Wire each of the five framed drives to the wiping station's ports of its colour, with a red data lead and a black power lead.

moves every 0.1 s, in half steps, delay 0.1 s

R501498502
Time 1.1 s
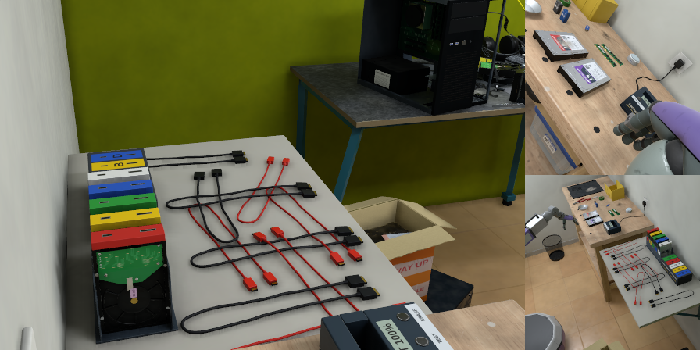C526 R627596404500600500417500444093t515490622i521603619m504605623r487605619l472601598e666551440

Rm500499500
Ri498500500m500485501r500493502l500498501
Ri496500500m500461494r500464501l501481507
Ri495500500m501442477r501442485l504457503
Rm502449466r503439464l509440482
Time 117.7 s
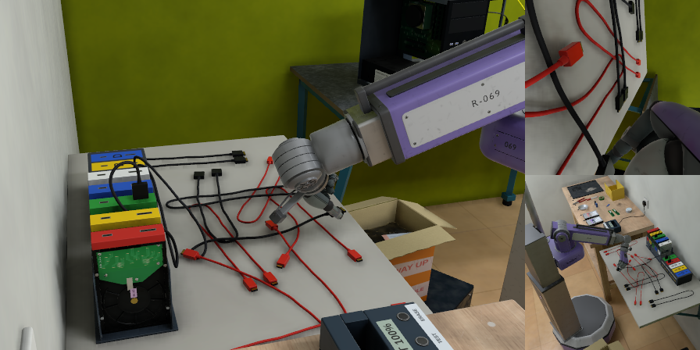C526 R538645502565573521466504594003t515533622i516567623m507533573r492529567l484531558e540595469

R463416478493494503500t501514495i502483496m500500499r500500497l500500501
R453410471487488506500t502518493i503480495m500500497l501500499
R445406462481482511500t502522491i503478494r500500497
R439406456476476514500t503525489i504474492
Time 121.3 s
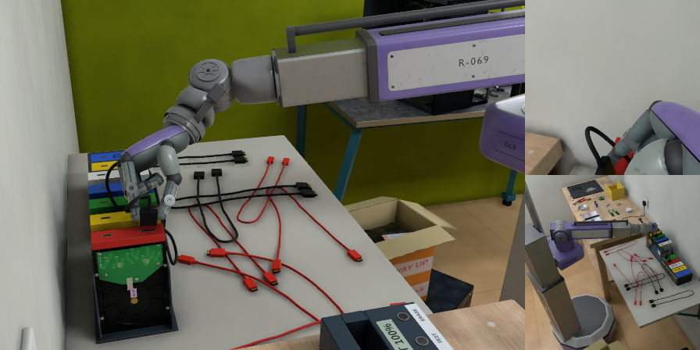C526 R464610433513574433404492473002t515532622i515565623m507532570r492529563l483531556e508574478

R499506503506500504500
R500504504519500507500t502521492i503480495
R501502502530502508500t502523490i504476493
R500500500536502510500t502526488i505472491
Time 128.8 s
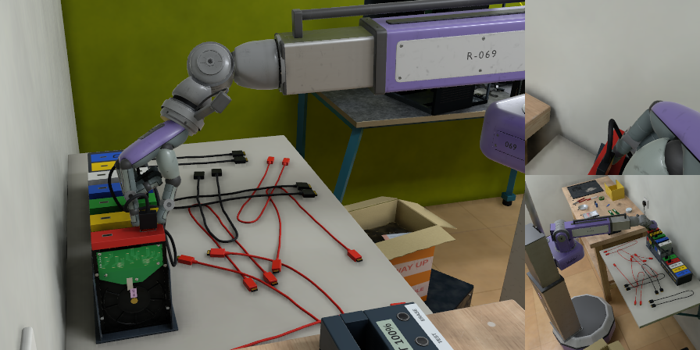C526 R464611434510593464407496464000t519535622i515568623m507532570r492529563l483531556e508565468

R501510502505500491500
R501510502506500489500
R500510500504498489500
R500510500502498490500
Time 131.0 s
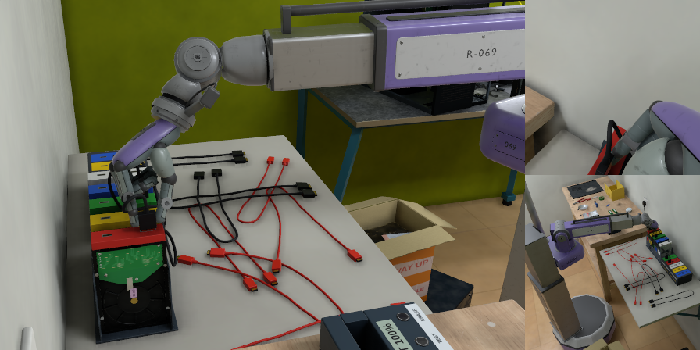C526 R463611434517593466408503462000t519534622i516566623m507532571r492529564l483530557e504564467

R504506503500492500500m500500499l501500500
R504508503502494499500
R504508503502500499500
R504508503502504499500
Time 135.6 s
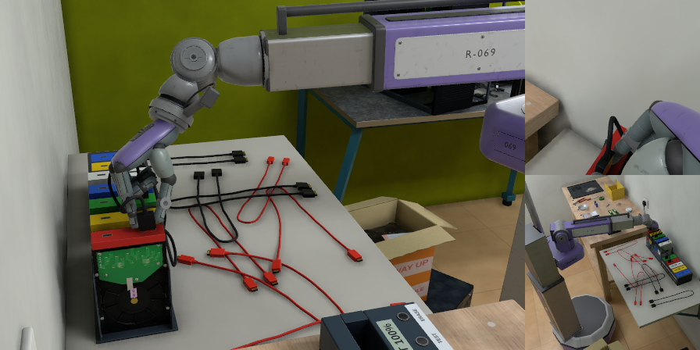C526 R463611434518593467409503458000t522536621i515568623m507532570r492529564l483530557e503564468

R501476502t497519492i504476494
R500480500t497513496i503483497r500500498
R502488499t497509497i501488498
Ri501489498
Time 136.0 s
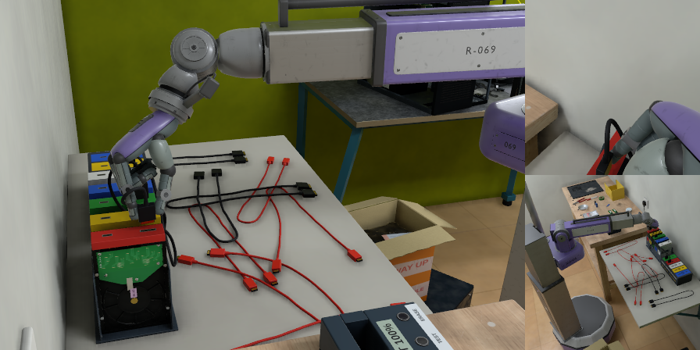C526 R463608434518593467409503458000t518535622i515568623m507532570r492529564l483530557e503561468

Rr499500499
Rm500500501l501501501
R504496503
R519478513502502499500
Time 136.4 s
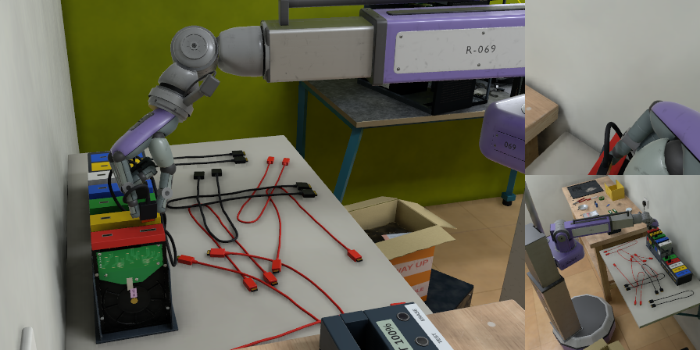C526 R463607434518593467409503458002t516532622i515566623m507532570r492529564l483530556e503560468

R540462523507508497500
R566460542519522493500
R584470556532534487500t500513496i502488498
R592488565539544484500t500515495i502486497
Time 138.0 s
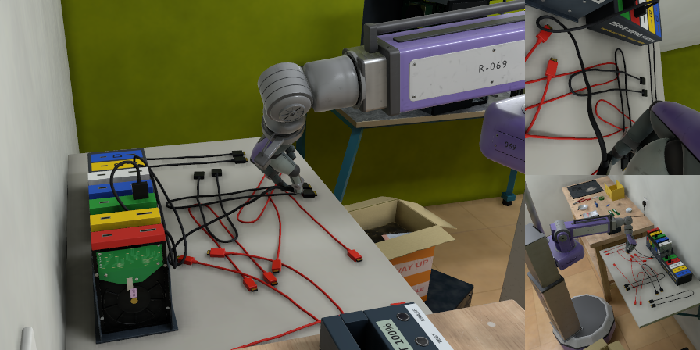C526 R516622480551584520434523572002t516533622i516566623m507532570r492529564l483531556e534571459

R533598562539542484500
R523594549530530488500
R513586536518520491500
R504568522509510496500
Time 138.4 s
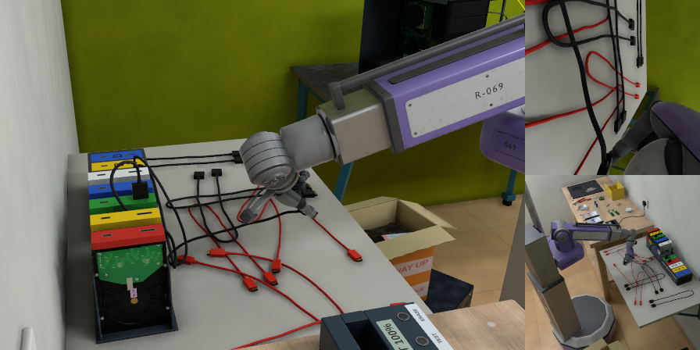C526 R525642494567570523462506592002t516533622i516566623m507532570r492529564l483531556e527594462

R498552514
R499530507
Rt501515495i501486497
R500500500t501510497i501490498
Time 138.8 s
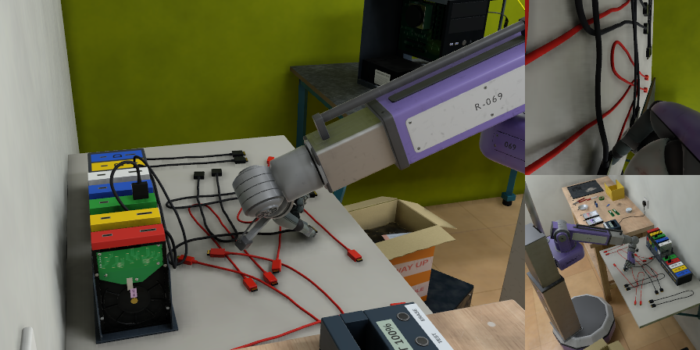C526 R525653497570568523467502594002t516533622i516566623m507532570r492529564l483531556e524605464

Rm500500501
hold
Rl501500502
R500502500t500505498i500495499l500500501
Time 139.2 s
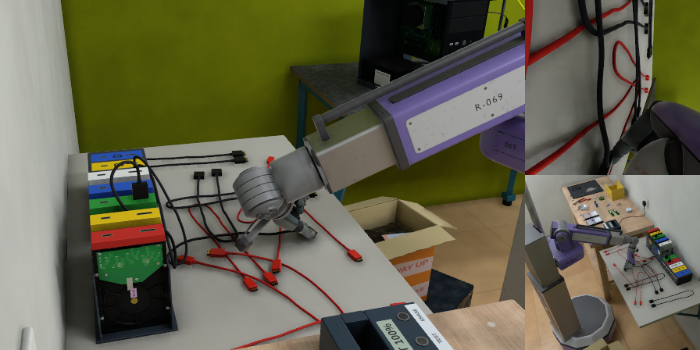C526 R525653497570568523466502594002t516532623i515567623m507532571r492529564l483531556e524605464

R500504500t500501500i499500500m500500499r500500499l500500499
R500504500t500499500i500501500r500500499l500500499
Rr500500499
Rt500499500i500501500r500500501l501500501
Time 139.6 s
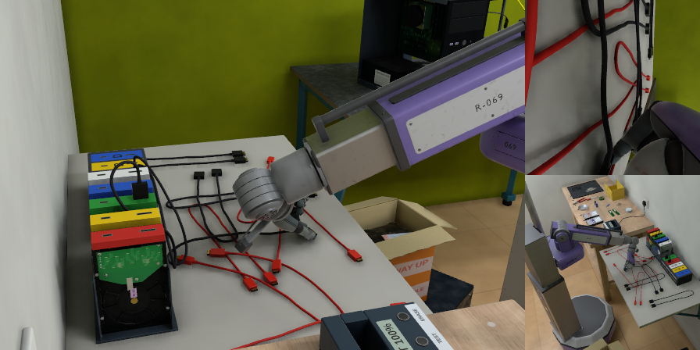C526 R525653497569568523466502594004t515531623i515569623m507532570r492529564l482531556e524605464

Rt500499500
Rt500495500i500505500m500500501
Rt500490499i500507500m500500503r499501506l500500506
R497490499t500492499m499502511l500500505
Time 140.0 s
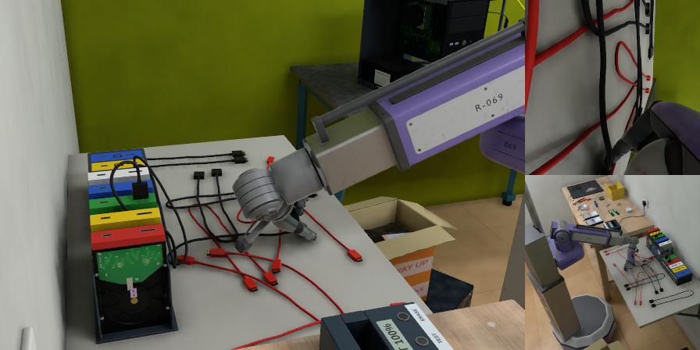C526 R525653497569568523466502594006t515530623i515569623m507532570r492529564l483531556e524605464

R493474499m500501508l500501509
R490462498t500499500i500500499m500501508r500500506l500501504
R490456498i500498500m500501506r500500505l500500506
R492466497i500498500r500501504l500500505
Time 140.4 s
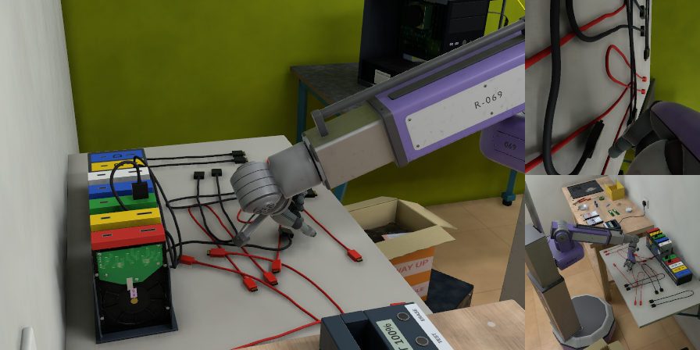C526 R524649496569568523466503594018t515521622i515576623m507533579r492530572l482531564e523602464

R495482498r500501503l500501502
Rm500501502r500501502l500501502
Rm500501502l500501502
R501498502m500501502l500501503
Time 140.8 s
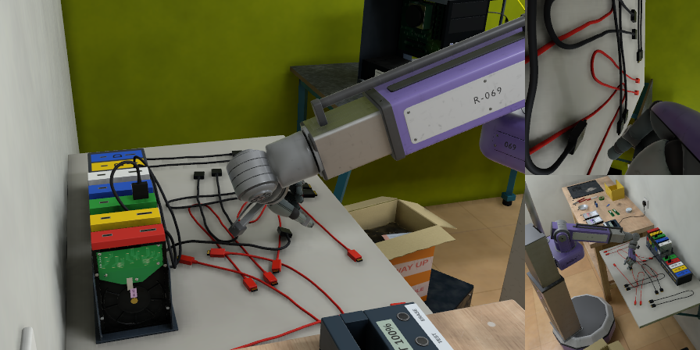C526 R522645496569568523466503594018t515522622i515574623m507534584r492531577l482532568e522598463

Rm500501502
Rm500501501
R496492502496506506500t500504500i500495500
R489480505489512519500t500504499i500491499
R485476509481520531500t501513497i502483498m500499497r500500497l501499498
R482480513476524538500t500502500i500499500m500501500r499500500l500500501
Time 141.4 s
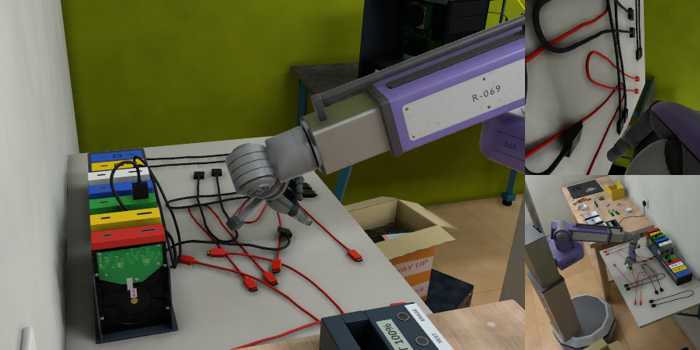C526 R521644496567572518470504595014t515524622i515569623m507536587r492531578l482532570e522595465

R482488513472526540500t500503500i500498500m499500500l501500500
R481494511473526541500t499496502i499508501m500501502r500500501l500501502
R483504510478524537500m500500501
R486516507482518528500t500498500
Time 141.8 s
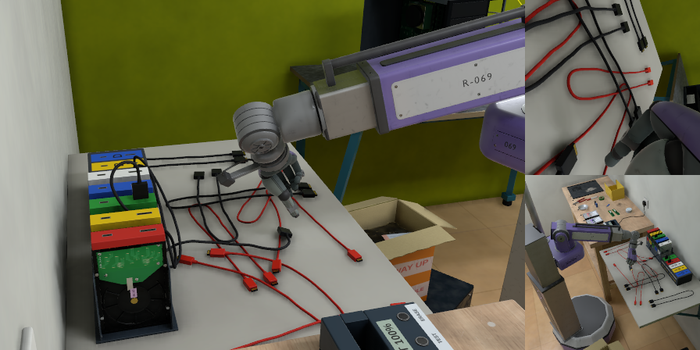C526 R517642498546588495484514598007t515528622i515565623m506536586r491531578l482532570e526585476

R489518505488510517500t500499500i500501500
R495512503
R498502501499502503500
R502500499
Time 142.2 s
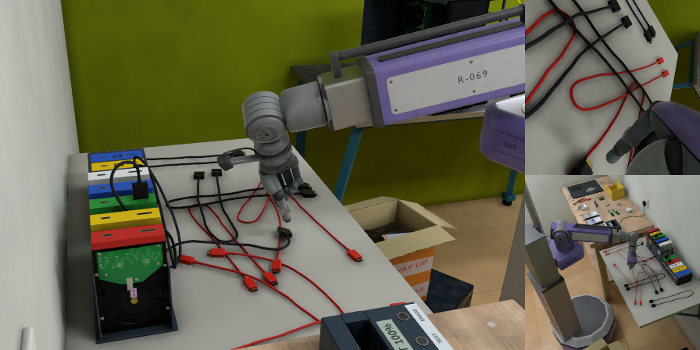C526 R514645498533593483490521597011t515526622i515568623m506536587r491531578l482533571e528584481

hold
R503494501t500503500i500499500
R501470502t500504499i500498500
R500448500t502516495i502485497m500499497r500499497l501499498
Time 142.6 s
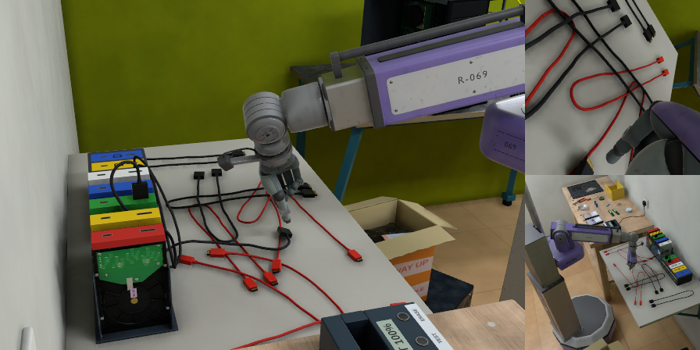C526 R514645498533593483491521597011t515526622i515568623m506536587r491531578l482533571e528584481

R500456500t500501500i500498500m499500500r500500499l501500500
R500478500t501508498i501492498m500500499r500500498l501500499
Rt499493502i499507501m500501502r500501501l500501501
Ri499505501
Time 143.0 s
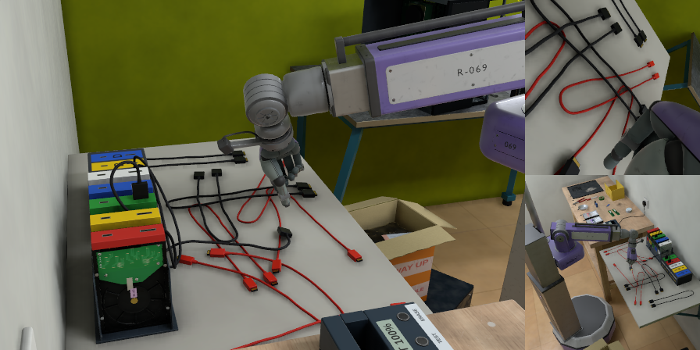C526 R514637498533593483490521597000t516534621i516561622m506536586r492531577l482532569e529578481

hold
B496502500
B486509500
B473517500
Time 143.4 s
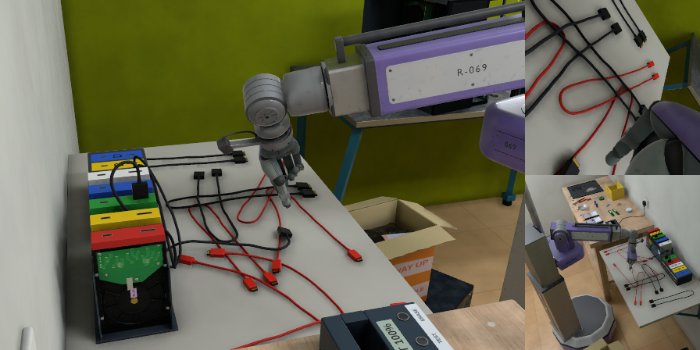C526 R514637498533593483491521597007t515529622i515566623m506536587r492532578l482533570e529578481

B462525500
B456528500
B456528500
B462524500
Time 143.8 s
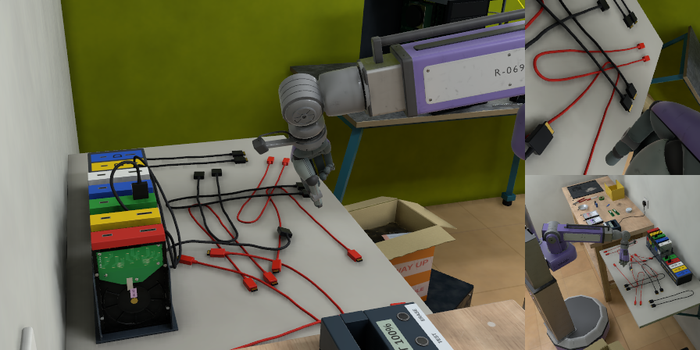C526 R532637499533593483491521597007t515529622i515566623m506536587r492532578l482533570e546578481

B474517500
R497502499
hold
hold
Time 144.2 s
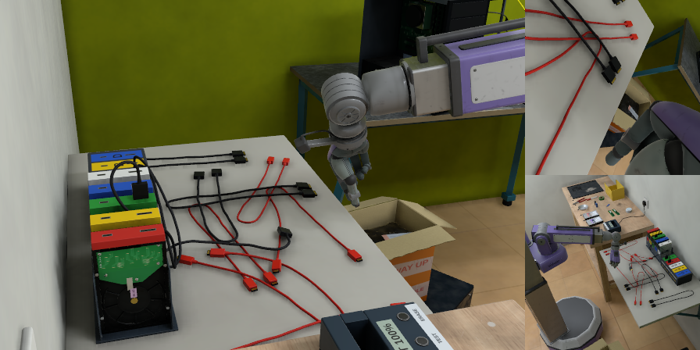C526 R546637499532593483490521597007t515529622i515566623m506536587r492532578l482533570e560578482

hold
hold
hold
hold
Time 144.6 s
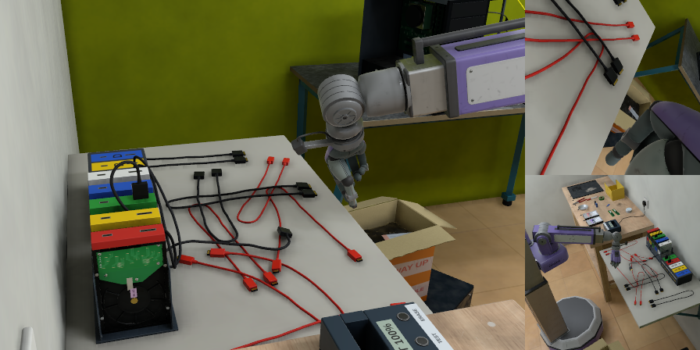C526 R545637499533593483490521597007t515529622i515566623m506536587r492532578l482533570e559578482

R484496494508478498500
R470494488515454495500
R461492483522438494500
R463494482522436494500
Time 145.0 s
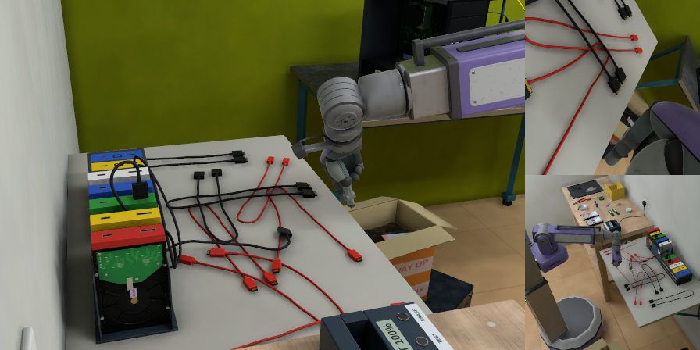C526 R542637499536593492477517596007t515529622i515566623m506536587r492532578l482533570e558579478

R463494482522434494500
R466494483522434494500
R466494485522436494500
R466496485522436494500
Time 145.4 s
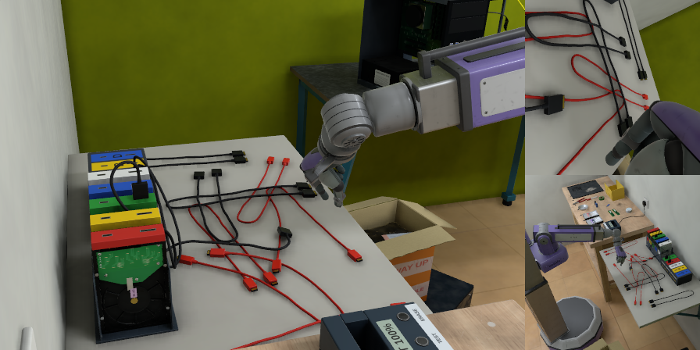C526 R535635496537590523438506578007t515529622i515566623m506536587r492532578l482533570e560581469

R466498485522436494500
R466500485522434494500
R467502487520434495500
R467506487520434495500
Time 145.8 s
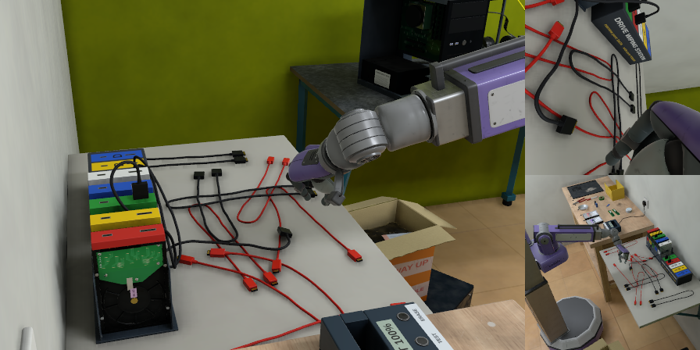C526 R527635494526583550411500545007t515529622i515566623m506536587r492532578l482533570e564584464

R470510488522436494500
R470516488522436494500
R470530488518440496500
R472542491514450498500
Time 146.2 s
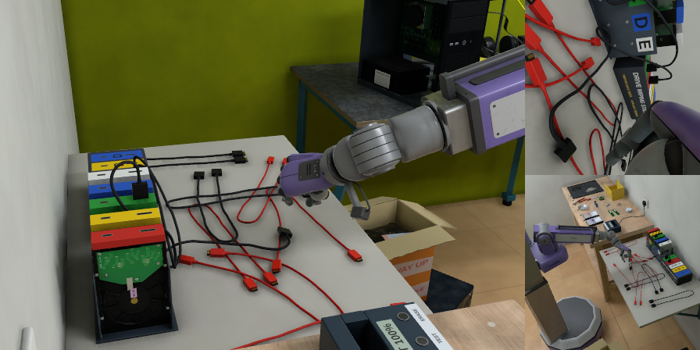C526 R521636492506574567400501508007t515529622i515566623m506537587r492532578l482533570e569588465

R480548496508470498500
R490544498
R497528499500496500500
hold
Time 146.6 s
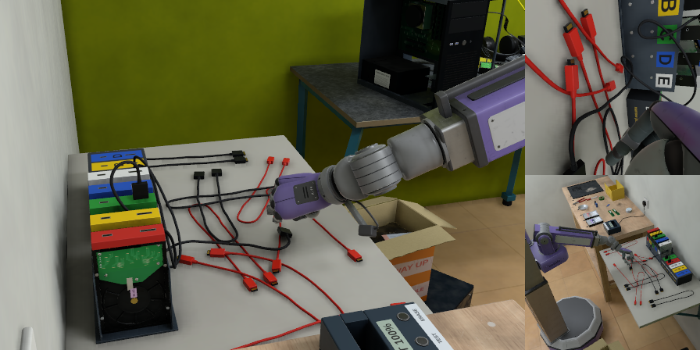C526 R515645491488568572402504480007t515529622i515566623m506537587r492532578l482533570e570596467

R501500502
hold
hold
R507502506498502501500
R513504514
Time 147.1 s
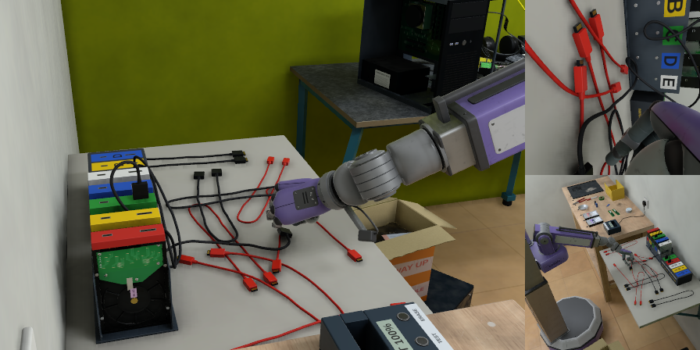C526 R515646491487568572402504479007t515529622i515566623m506537587r492532578l482533570e570598467

R517506518
R517506518500502500500
R514504511
R506502504
